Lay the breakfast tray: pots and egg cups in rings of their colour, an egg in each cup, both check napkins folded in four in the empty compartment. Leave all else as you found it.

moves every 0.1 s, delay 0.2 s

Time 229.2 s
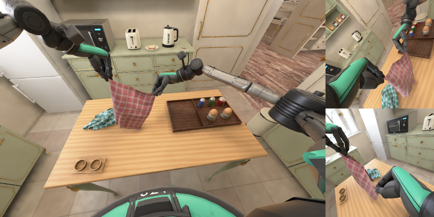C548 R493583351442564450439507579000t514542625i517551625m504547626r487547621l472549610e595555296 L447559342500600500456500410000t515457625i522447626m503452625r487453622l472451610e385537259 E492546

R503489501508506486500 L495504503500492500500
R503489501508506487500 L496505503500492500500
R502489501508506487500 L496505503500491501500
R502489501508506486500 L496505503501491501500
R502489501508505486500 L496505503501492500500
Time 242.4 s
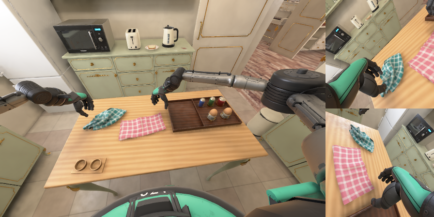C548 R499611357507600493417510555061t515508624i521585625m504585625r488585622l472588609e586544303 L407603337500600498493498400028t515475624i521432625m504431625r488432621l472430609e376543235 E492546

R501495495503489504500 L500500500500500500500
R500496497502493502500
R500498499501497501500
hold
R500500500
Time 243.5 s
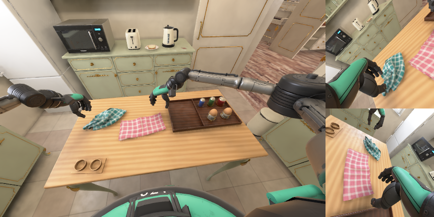C548 R498609354500600500406500533063t514508624i521586625m504586625r487586622l472588609e589546301 L405603335500600500492500400028t515475624i521432625m504431625r488432621l472430609e375542232 E492546

R471516489500482500500
R470516489500481500500
R470516489500481500500
R472516489500481501500
R474516490500481501500
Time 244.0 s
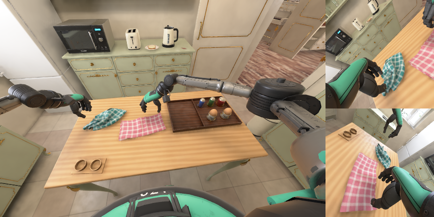C548 R486616350501600500400501506063t514507624i521586625m504586625r487586622l472588609e577552305 L405604335500600500492500400028t515475624i521432625m504431625r488432621l472430609e376542232 E492546

R477518491500483500500
R479520492500487500500e470508499
R484522493500492500500
R491522496501496500500
R496517498
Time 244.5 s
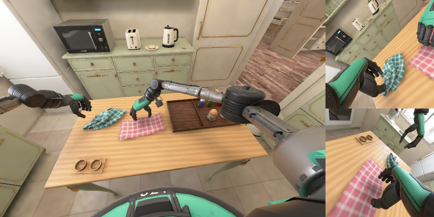C548 R473625345501600499403501475063t514507624i521586625m504586625r487586622l472588609e560559305 L405604335500600500492500400028t515475624i521432625m504431625r488432621l472430609e376542232 E492546

R499509500
R500502500
hold
hold
R501506499
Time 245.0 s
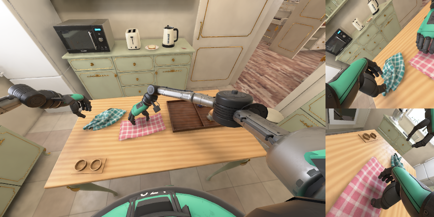C548 R470632344501600500404501472063t514507624i521586625m504586625r487586622l472588609e555562304 L405604335500600500492500400028t515475624i521432625m504431625r488432621l472430609e376542232 E492546

R502513498
R502517496
R502515497500500501500
R501510498
R501505499
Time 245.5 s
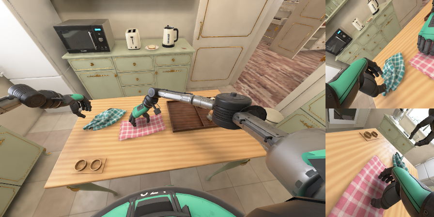C548 R471636343501600500404501472063t514507624i521586625m504586625r487586622l472588609e555564303 L405604335500600500492500400028t515475624i521432625m504431625r488432621l472430609e376542232 E492546

Rt501500500
Rm500501501
hold
Ri500501500
Rt501501500m500502501
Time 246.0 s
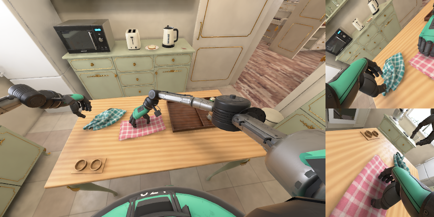C548 R471638343500600500404500472064t514507624i521586625m504585625r487586622l472588609e555565303 L405604336500600500492500400028t515475624i521432625m504431625r488432621l472430609e376542233 E492546

R501504500
Rt501501501
hold
Rt502501501m500502501
hold
Rt502501500m500503501
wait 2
Rt501501500
hold
Rt501502500i500498500m500500501r500499500l500499500
Rt500504500i500497500m500499500r500494500l500494500
Rt501509500i500495500m500498500
Rt501512500i500494500m500497500r500495500l500496500
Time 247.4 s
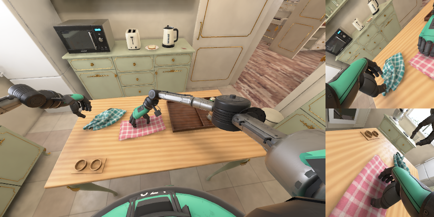C548 R471638343500600501404500472062t515507624i521585625m504585625r487585622l472586609e555565303 L405604336500600500492500400028t515475624i521432625m504431625r488432621l472430609e375542233 E492546

Rt501513499i500494500m500496500r500497500l500498500
Rt501511499i500495500m500495500r500497500l500497500
Rm500496500r500497500l500497500
Rt500502500i500499500r500499500l500499500
Rt500496500i500502500m500500501r500502500l500503500
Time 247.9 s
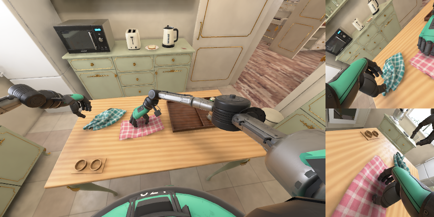C548 R470638343500600500404500472045t516519624i521578625m504581625r488578622l472580609e555565303 L405604335500600500492500400028t515475624i521432625m504431625r488432621l472430609e376542233 E492546

Rt499493500i500503500m500501500r500505500
Rt499492500i500504500l500504500
Rt500493501m500502501
Rt500494501i500503500
Rt500494501i500503500
Rt500497501i500500501m500500501r500498500l500499500
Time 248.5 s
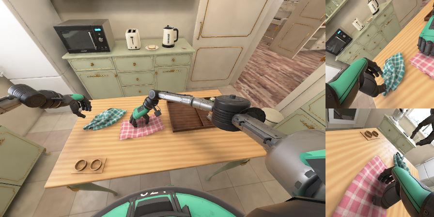C548 R470638343500600500404500472052t515514624i521581625m504581625r487582622l472584609e555565303 L405604335500600500492500400028t515475624i521432625m504431625r488432621l472430609e376542233 E492546

R502505500t500500501i500499500l500497500 L500500501
Rt501507500i500496500m500499500r500494500l500494500
R502505500t501512499i500495500m500498500
Rt501517497i500493499m500496499
R501504500t501518497i500492499m500495499r500497500l500498500
Rt501510498m500495499r500496500l500496500
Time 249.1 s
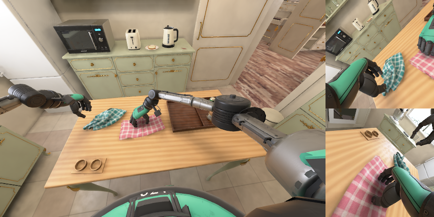C548 R471638343500600501404500472047t515517624i521579625m504580625r488577622l472578609e555565303 L405604336500600500492500400028t515475624i521432625m504431625r488432621l472429609e375542233 E492546

Rt500501500m500496500r500495500l500495500
Rm500497501r500495500l500495500
Rt499495502i500499501
R502503500r500498500
Rt500496501r500499500l500499500
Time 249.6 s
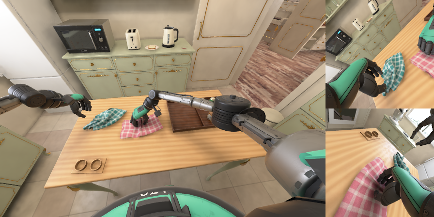C548 R470638343499600500404499472029t516529622i521573624m504574624r488571622l472573609e555565303 L405604336500600500492500400028t515475624i521432625m504431625r488432621l472430609e376542233 E492546

Rt500495501i500501500m500501500r500501500l500501500
Rt500494501r500504500l500503500
Rt500492501i500503500m500503500r500507500l501507500
Rt500491501
Rt500491501i500503501m500503501
Rt500491501l500501500
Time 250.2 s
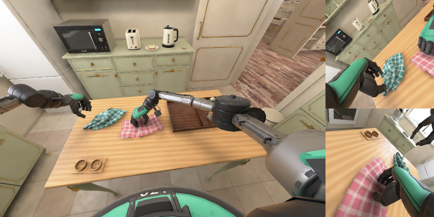C548 R471638343500600500404500472035t515524624i521574625m504575625r488575622l472576609e555565303 L405604336500600500492500400028t515475624i521432625m504431625r488432621l472430609e376542233 E492546

Rt500492501i500503501
Rt500495501i500501500m500500501r500499500l500499500
R501505500
Rt500501500i500499500m500498500r500497500l500497500
Rt500506499i500496499r500493500l500493500
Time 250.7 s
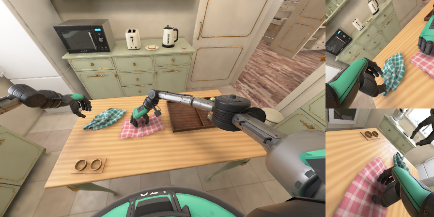C548 R470638343500600500404500472043t515517625i521575626m504575625r488576622l473578609e555565303 L405604336500600500492500400028t515475624i521432625m504431625r488432621l472430609e376542233 E492546

Rt501513498i500493499m500498499
R502504501499500500500t501517497i500491498m500496499
Rt502517496i500492498m500496499r500498500l500498500
R501504500t501511498i500493499m500496500r500497500l500498500
Rt500502500i500497500r500497500l500497500
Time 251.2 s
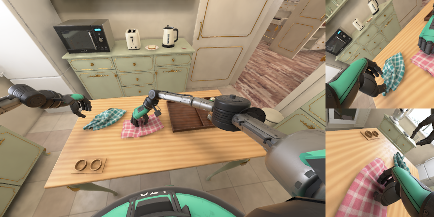C548 R471638343500600500404500472022t516532622i521567624m504571624r488569622l473571609e555565303 L405604336500600500492500400028t515475624i521432625m504431625r488432621l472430609e376542233 E492546

Rt499496502i500500501r500497500l500496500
Rt499495502m500499501r500497500l500496500
Rt499495502i500501501r500497500
Rt499495501r500497500l500498500
hold
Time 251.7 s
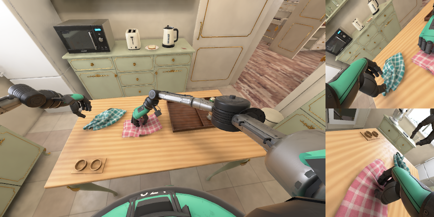C548 R471638343499600500404499472018t516533623i521564624m504568624r488564622l473566609e555565303 L405604336500600500492500400028t515475624i521432625m504431625r488432621l472430609e376542233 E492546

Rt500495501i500502501m500500501r500501500l500501500
R502505500t500493502i500504501m500501501r500505500l500505500
Rt500493502i500506501m500502501r500508500l500507500
Rt500493502l500506500
R501505500t500492502i501506501m500503501
Rt500491501
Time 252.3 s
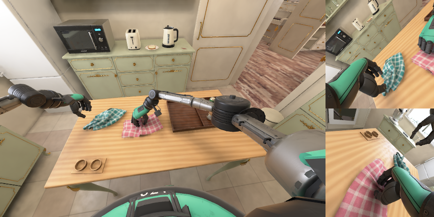C548 R471638343499600500404499472022t515530623i521566625m504568625r488567622l472569609e555565303 L405604336500600500492500400028t515475624i521432625m504431625r488432621l472430609e376542233 E492546

R502505500t499490501i501504501
Rt499492501i500502500m500500501r500499500l500499500
Ri500501500
R502504500t500501500i500498500m499500500r500495500l500495500
Rt501507499i500495499m500499499r500495500l500495500
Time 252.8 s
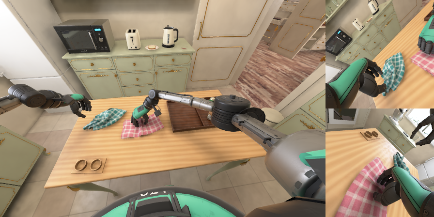C548 R470638343499600500404499472031t515524624i521570625m504570625r488570622l472572609e555565303 L405604336500600500492500400028t515475624i521432625m504431625r488432621l472430609e376542233 E492546

R502505500t501512498i500493499m500497499
Rt502518496i499491498m500496499r500498500l500498500
Rt502516495i499492498m500495499r500498500l500498500
Rt501512496i500493498m500495499r500497500l500497500
Rt500504499i500496499m500497500r500497500l500497500
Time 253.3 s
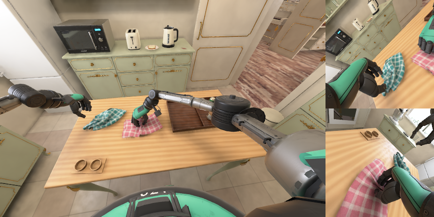C548 R471638343499600500404499472007t517540621i520561623m504565624r488564622l472566609e555565303 L405604336500600500492500400028t515475624i521432625m504431625r488432621l472430609e376542233 E492546

Rt499499501i500498500m500499501r500497500l500497500
Rt499496502i500500501
Rt499495502i500501501r500498500l500498500
Rt499494502r500498500
Rt499495502i500502501m500501501l500498500
hold
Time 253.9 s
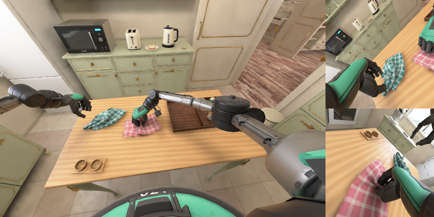C548 R471638343499600500404499472007t516539622i521559624m504562624r488560622l472562609e555565303 L405604336500600500492500400028t515475624i521432625m504431625r488432621l472430609e376542233 E492546

Rt500496501r500499500
Rt500496501
Rt500495501i500502501
hold
Rt500498501m500500501
Rt500503499i500499500m500499500
Rt501507498i500497499m500498500
Rt501513496i500494498m500496499
Rt501512496i500494498
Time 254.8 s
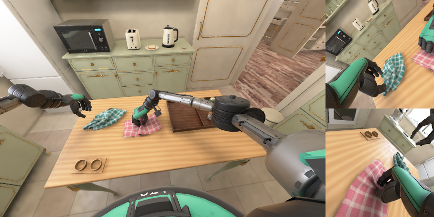C548 R471638343499600500404499472009t515537622i520559624m504562624r488558622l472560609e555565303 L405604336500600500492500400028t515475624i521432625m504431625r488432621l472430609e376542233 E492546

R502504500t501510497r500499500l500499500
Ri500494499m500498500
Rt501510496i500493498r500498500l500498500
Rt501510496m500497499
Rt501511496i500492498r500498500
Rm500497499
R500499500500500500500l501499500
R501494500500500499500t501512495m500496499r500499500
R501486500i499492497l500498500
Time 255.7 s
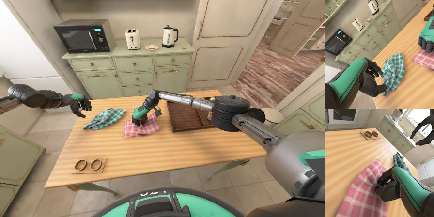C548 R471638343499600500404499472001t516541622i521557624m504559624r488556622l472558609e555565303 L405604336500600500492500400028t515475624i521432625m504431625r488432621l472430609e376542233 E492546

R503474499i499491497r500498500
R504464499t501512495
R505458499
R505455499m501496499e516478507
R505453499e514476507
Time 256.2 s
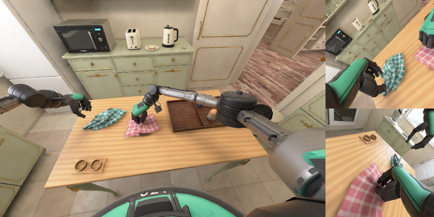C548 R472627342500600500404500472001t516542622i521557625m504558624r488554622l472556609e561560305 L405604336500600500492500400028t515475624i521432625m504431625r488432621l472430609e376542232 E492546

R506455498t501513495e514478505
R510460497500503500500i500490497l500499500
R515469496500506500500
R519480496499512500500r500499500
R521491495499516500500t501514495i499490496m500496499
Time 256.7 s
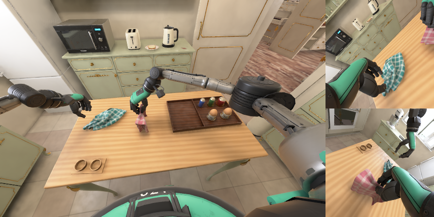C548 R476605341500600501403500475000t516542622i521557625m504557624r488554622l472556609e571549307 L405604335500600500492500400028t515475624i521432625m504431625r488432621l472430609e376542232 E492546

R523497495499519499500
R525499494500519499500l500499500
R526500494500519500500t501515494i499489496m500495498r500499500e533490488
R526501493500519500500
R526500494499519500500
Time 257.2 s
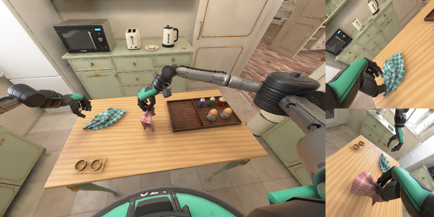C548 R486601339500600500400500501000t516542623i521557625m504557625r488553622l472555609e584547304 L405604335500600500492500400028t515475624i521432625m504431625r488432621l472430609e376542232 E492546

R526500493499519499500
R526501494499519499500
R525500494500519500500
R525500494500519500500
R525500493500519500500
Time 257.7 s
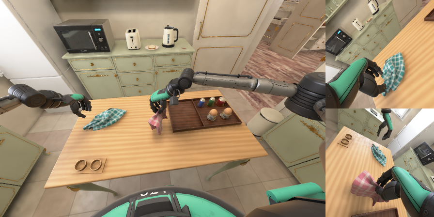C548 R500601336500600499407500537000t516542623i521557625m504557625r488552622l472554609e601543294 L405604335500600500492500400028t515475624i521432625m504431625r488432621l472430609e376542232 E492546

R526501493500519499500
R526501494500519499500
R526500494500519499500
R525500494500519500500
R525500494500519500500
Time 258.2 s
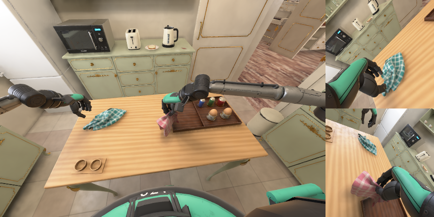C548 R512602333500600500423500563000t515542623i521557625m504557625r488552622l472554609e610542287 L405604336500600500492500400028t515475624i521432625m504431625r488432621l472430609e376542232 E492546

R526501493499519499500
R526500493499519499500
R525500494500519499500
R525500494500519499500
R525500494500519499500
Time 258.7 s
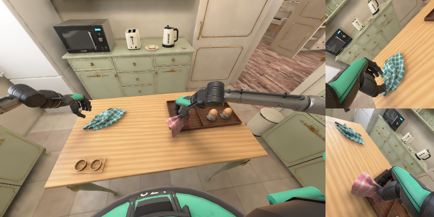C548 R525602329500600499448500586000t515542623i521557625m504557625r488552622l472554609e617542278 L405604336500600500492500400028t515475624i521432625m504431625r488432621l472430609e376542232 E492546

R525500494500518500500
R523501494500517500500
R518501496499513499500
R512500497499509499500
R506500499
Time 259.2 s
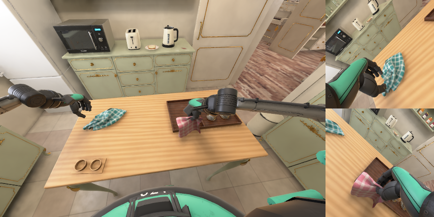C548 R538602326499600500479500598000t514542623i521557625m504557625r488552622l472554609e622541269 L405604336500600500492500400028t515475624i521432625m504431625r488432621l472430609e376542233 E492546

hold
hold
hold
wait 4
R500506506
R501514512e497500507
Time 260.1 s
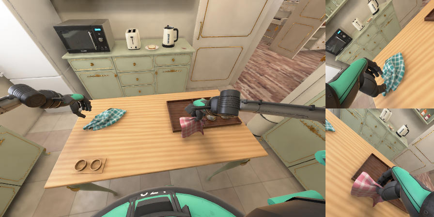C548 R541602326500600499486501599000t514542623i521557625m504557625r488552622l472554609e623541268 L405604336500600500492500400028t515475624i521432625m504431625r488432621l472430609e376542232 E492546

R501522520
R501525526
R500525530
R498521532
R497515533
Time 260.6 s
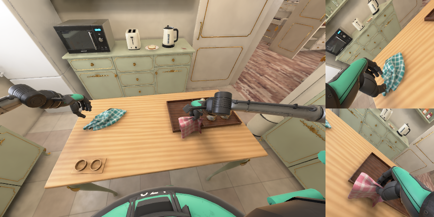C548 R542610333500600499486501599000t514542623i521557625m504557625r488552622l472554609e620542273 L405604336500600500492500400028t515475624i521432625m504431625r488432621l472430609e376542233 E492546

R496512534
R495511535
R495512535
R495513534500501500500e481505520
R496515533498501500500
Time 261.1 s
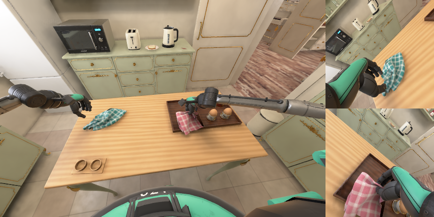C548 R540618350500600498486502599000t514542623i521557625m504557625r488552622l472554609e613547282 L405604336500600500492500400028t515475624i521432625m504431625r488432621l472430609e376542233 E492546

R496516533498500500500
R496516531498500500500
R496515527498500500500
R497513523498500500500
R497512521
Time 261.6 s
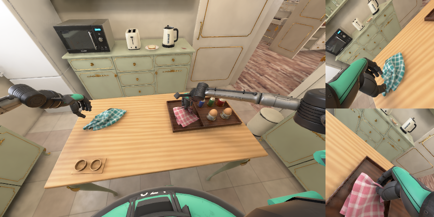C548 R538627369501600494487506599000t514542623i521557625m504557625r488552622l472554609e600551293 L405604335500600500492500400028t515475624i521432625m504431625r488432621l472430609e376542232 E492546

R498511520500500500500
R497512519499500500500
R497512518
R497511518499500499500
R498509516e482503508
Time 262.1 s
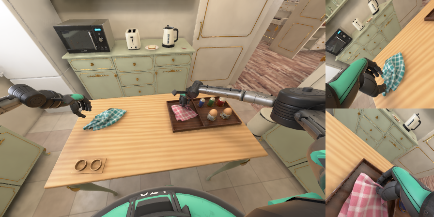C548 R536633378501600492487508599000t514542623i521557625m504557625r488552622l472554609e593554298 L405604336500600500492500400028t515475624i521432625m504431625r488432621l472430609e376542233 E492546

R499505510e489500505
hold
Rm500496498l501499500
hold
R500501501
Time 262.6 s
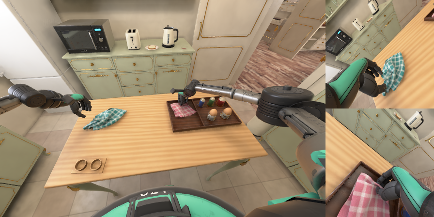C548 R535636385501600491487509599000t514542623i521557625m504556625r488552622l472554609e586555301 L405603336500600500492500400028t515475624i521432625m504431625r488432621l472430609e376542233 E492546

Rr500499500
hold
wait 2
Rt502510496i499492497m500499499r500503500l499503500
Rt501498500i500501499m500505500r500510500l500506500
Rt501487501i500509500m500508500r500516501l500511500
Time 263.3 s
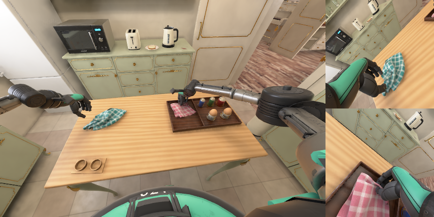C548 R535635385501600491487509599000t514542623i521557625m504556625r488551622l473553609e586555301 L405604336500600500492500400028t515475624i521432625m504431625r488432621l472430609e376542233 E492546

Rt501485501i500511500r500510500l500512500
Rt500486501m500512502r500508499l500508500
Rt500494501m500515503l500506500
Ri500501500m500516503r500505500
Rm500515502
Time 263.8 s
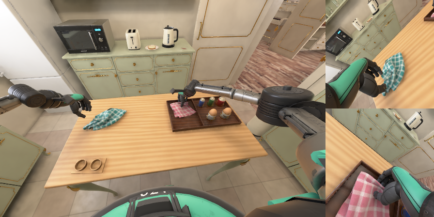C548 R535636385501600491487509599023t515526624i521568625m504561623r488566621l472567609e586555301 L405604336500600500492500400028t515475624i521432625m504431625r488432621l472430609e376542233 E492546

R500496504i500499500m500513502r500501500l500501500
R499490507r500499500
R499479506m500509502
R500470501t500498500i500503501m500509502r500502500l500503500
R501471489504499501500t500497500i500503500m500501500
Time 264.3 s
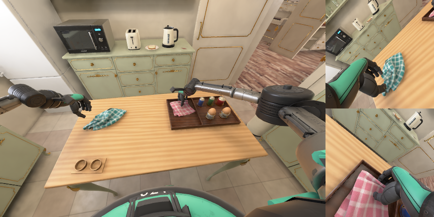C548 R535633386501600491487509599028t515526625i521567625m504571625r488568621l472570609e585554301 L405604336500600500492500400028t515475624i521432625m504431625r488432621l472429609e376542233 E492546

R501479476509497502500m500495499
R501489466514496503500t500499500m500493499l500501500
R501495461516495504500
R501499459517495504500e535504470
R500500460517495504500m500499500e531505469
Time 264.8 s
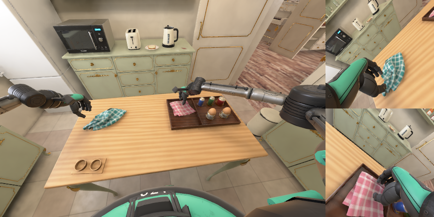C548 R535622375498600509482491598032t515523625i521570625m504572625r488571622l472573609e602551292 L405604336500600500492500400028t515475624i521432625m504431625r488432621l472430609e376542233 E492546

R499501461517495504500e526507470
R500503463516495504500
R501506466515496504500
R502508471513498504500
R502508477511499503500
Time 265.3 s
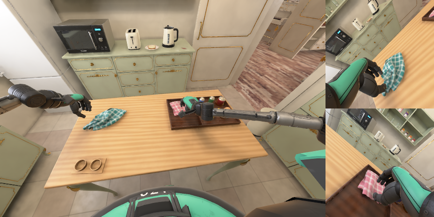C548 R535623358491594534476465590032t515523625i521570625m504571625r488571622l472573609e613553280 L405604335500600500492500400028t515475624i521432625m504431625r488432621l472430609e376542233 E492546

R502508482508500503500
R502506489505500502500
hold
hold
hold
